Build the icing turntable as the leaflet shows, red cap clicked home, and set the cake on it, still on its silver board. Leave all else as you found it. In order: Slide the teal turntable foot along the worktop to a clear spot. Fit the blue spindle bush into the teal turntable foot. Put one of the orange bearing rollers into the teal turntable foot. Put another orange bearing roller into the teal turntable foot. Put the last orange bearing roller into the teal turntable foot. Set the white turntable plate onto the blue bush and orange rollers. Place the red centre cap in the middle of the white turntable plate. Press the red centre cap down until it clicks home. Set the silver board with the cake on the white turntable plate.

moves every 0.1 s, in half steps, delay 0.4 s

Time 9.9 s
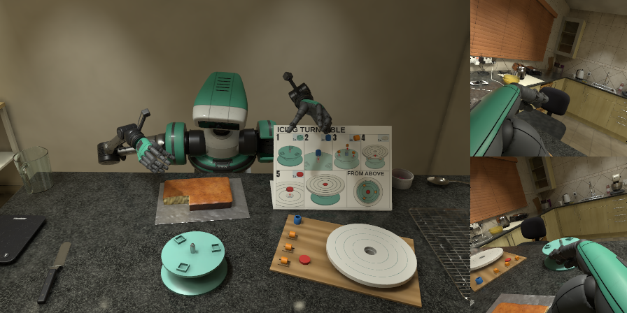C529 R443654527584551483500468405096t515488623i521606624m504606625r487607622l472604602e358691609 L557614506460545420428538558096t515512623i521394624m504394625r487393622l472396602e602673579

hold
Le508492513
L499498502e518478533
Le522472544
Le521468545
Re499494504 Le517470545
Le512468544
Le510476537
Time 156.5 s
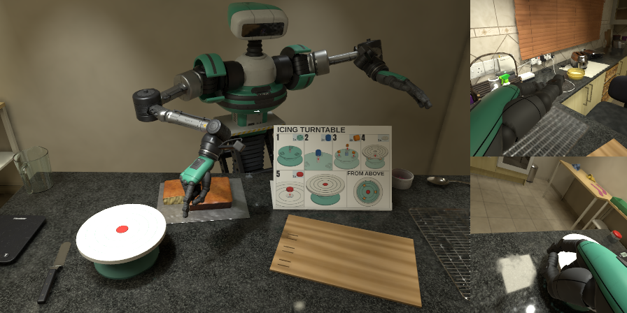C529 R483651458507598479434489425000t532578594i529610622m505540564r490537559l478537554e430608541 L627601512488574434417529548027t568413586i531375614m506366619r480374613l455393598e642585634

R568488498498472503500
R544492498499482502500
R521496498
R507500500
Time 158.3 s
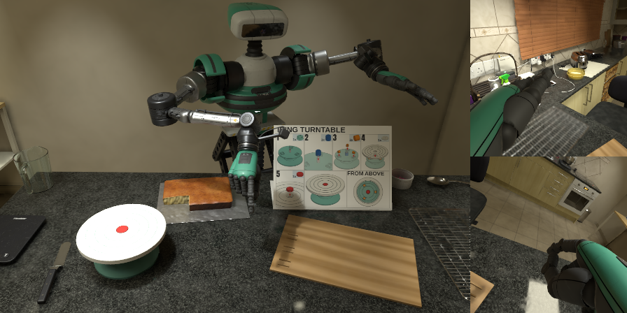C529 R514647458510598481472484405000t532578594i529610622m505540564r490537559l478537554e442609534 L627601512488574434417529548028t558398575i527361603m505348604r482357600l460381589e642585634

Lt482520515i501526517m501599456r507602476l514577499
Lt480516509m501558439r506572441l516572463
Lt486510505i500509504l520536454
Lt495503499i500504502l506506469
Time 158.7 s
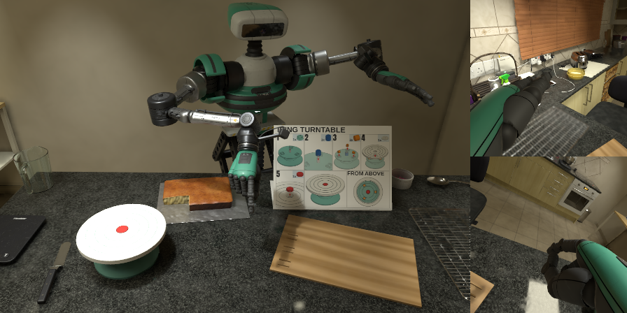C529 R514647458510598481472484405000t532578594i529610622m505540564r490537559l478537554e442609534 L627601512488574434417529548004t553405586i528370610m505402626r484390619l462392597e642585634

Lt499502500m500500496l500500491
Lr500500498l500500498
Li500501500l500500498 B498498499
B494494496
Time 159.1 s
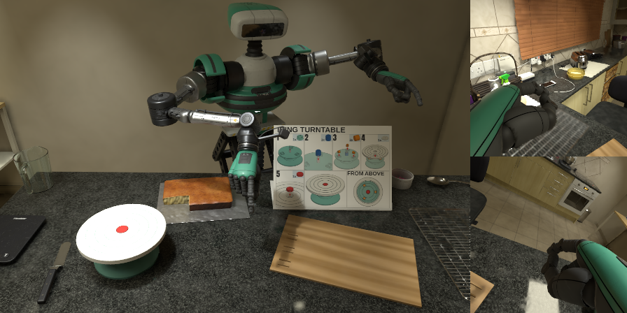C529 R514647458510598481472484405000t532578594i529610622m505540564r490537559l478537554e442609534 L627601512488574434417529548000t533420595i529389621m506460566r490462560l478463559e642585634

B488489492
Ll500499499 B483485488
B478481485
B474477483
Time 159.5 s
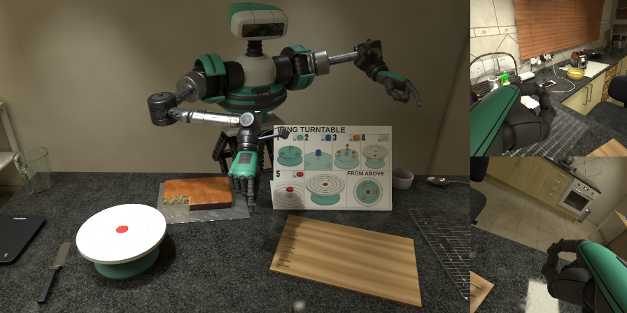C529 R513647458509598481472484405000t532578594i529610622m505540564r490537559l478537554e440609535 L626601512487574434417528548000t533421594i528390621m506460564r490462559l478463555e641585634

B470473481
B467470478
B464468475
B461466474
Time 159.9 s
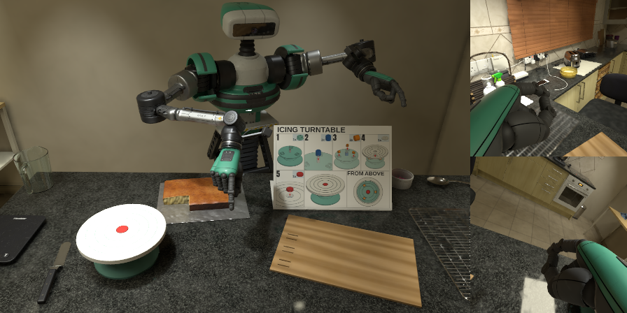C529 R495647463509598480468484407000t532578594i529610622m505540564r490537559l478537554e426609543 L611601512485574435419528551000t533422594i528390621m506460564r490462559l478462554e631585634

B458464473
B457462472
B456461471
B456461471
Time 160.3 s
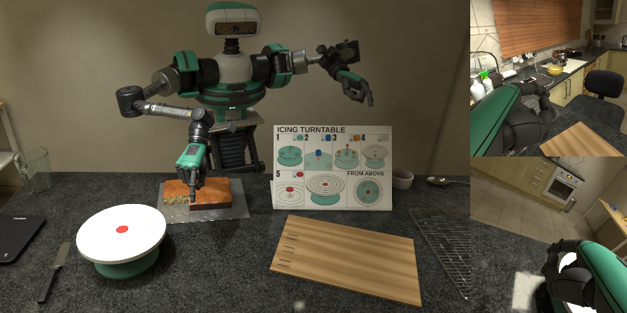C529 R467647473507598480462484409000t532578594i529610622m505540564r490537559l478537554e404609557 L585601514480574436423528557000t533422594i528390621m506460564r490462559l478462554e614585634

B457462471
B458463471
B459465473
B461466474
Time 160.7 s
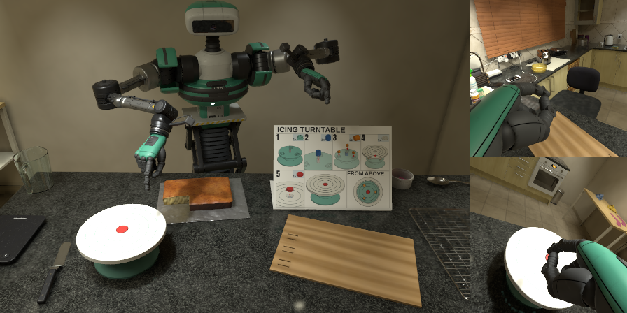C529 R433647488506598479455484412000t532578594i529610622m505540564r490537559l478537554e377609577 L554601520476574438427529562000t533422594i528390621m506460564r490462559l478462554e593585637

B465468476
B468471478
B472475481
B476478484
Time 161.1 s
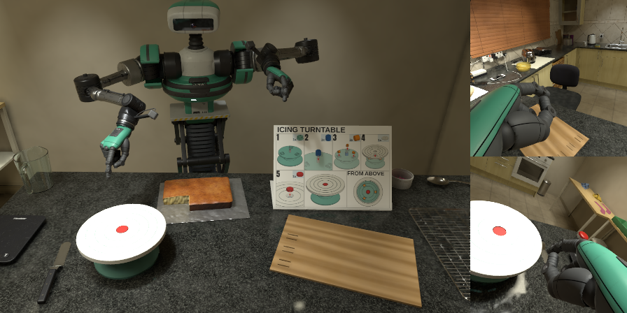C529 R399647507504598479447484417000t532578594i529610622m505540564r490537559l478537554e353609598 L522600528470574440433529569000t533422594i528390621m506460564r490462559l478462554e573585641

B480482487
B484486490
B490491493
B495495497
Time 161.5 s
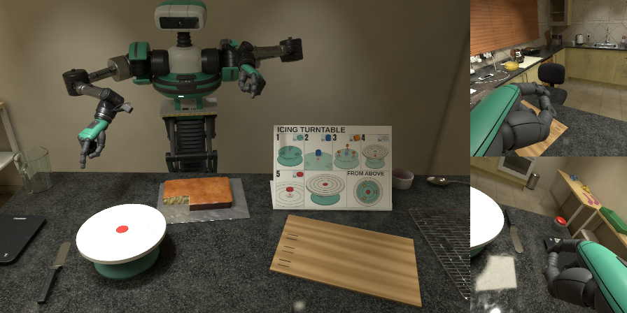C529 R380647518503598478443484419000t532578594i529610622m505540564r490537559l478537554e337609614 L505600534468574441436529572000t533422594i528390621m506460564r490462559l478462554e559585644

hold
hold
hold
hold
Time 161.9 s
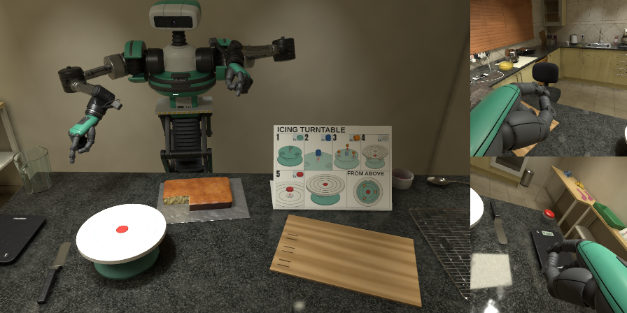C529 R372647524503598478441484421000t532578594i529610622m505540564r490537559l478537554e331609620 L497600537466574442438529573000t533422594i528390621m506460564r490462559l478462554e554585646

hold
hold
hold
hold
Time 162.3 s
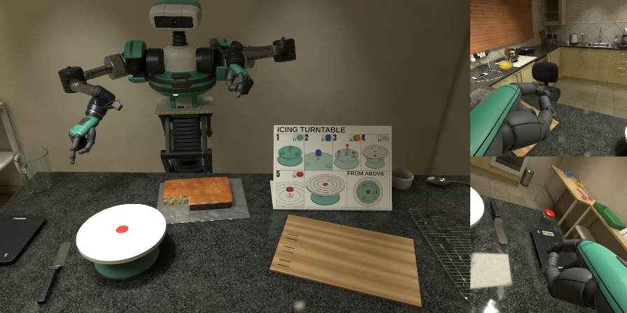C529 R373647524502598479442484420000t532578594i529610622m505540564r490537559l478537554e331609620 L498601536466574442438528573000t533422594i528390621m506460564r490462559l478462554e554585646

hold
R503506500e504536498 L497508500e502544487
R503520500e512590497 L496522499e503604470
R502538501e521630498 L498538499502502501500e497648460
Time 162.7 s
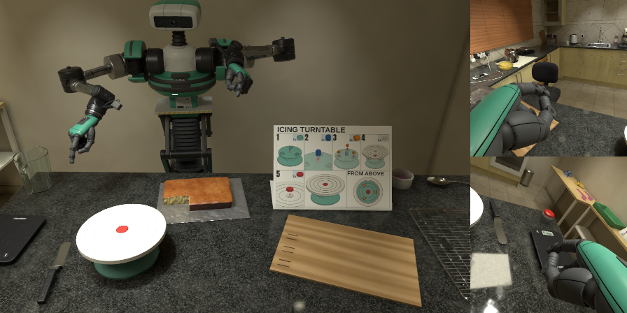C529 R373647524502598479442484420000t532578594i529610622m505540564r490537559l478537554e331609620 L498601537466574442438529573000t533422594i528390621m506460564r490462559l478462554e554585646

R500534497e528632499 L502536497e487650460
R500518497e537614500 L504522498e476632462
R499504502e534576501 L503504502e473592473
Re518532503 Le484540488
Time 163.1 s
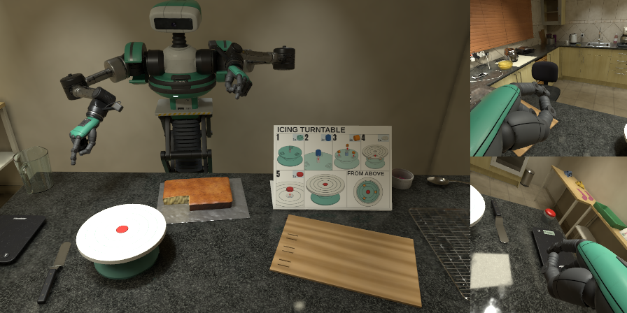C529 R373651524503598479442484420000t532578594i529610622m505540564r490537559l478537554e333624620 L497605537466574443438528573000t533422594i528390621m506460564r490462559l478462554e554602641

L501494506497498500500
R499500502
hold
R502500497 L500504497
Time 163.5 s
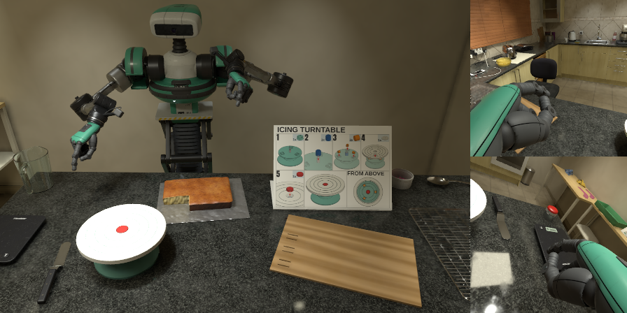C529 R373653524503598479442484420000t532578594i529610622m505540564r490537559l478537554e339640620 L498607536466575443438528573000t533422594i528390621m506460564r490462559l478462554e550621636

R514502495499494502500 L502512491502502497500
R528504489499486502500 L503526485506504492500
R554508478499476504500 L507550473511508486500
R578512465501466506500 L513572462515510479500
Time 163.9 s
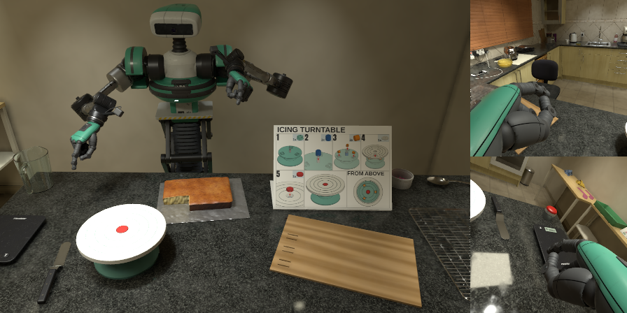C529 R373653524502598479442484420000t532578594i529610622m505540564r490537559l478537554e339640620 L498608536466574442438529573000t533422594i528390621m506460564r490462559l478462554e550621636

R598516458500456507500 L517590450519512474500
R606518454500452507500 L518598446520514473500
R610518452498452509500 L518602446520514470500
R609518454498452509500 L516602447520514470500e473508473
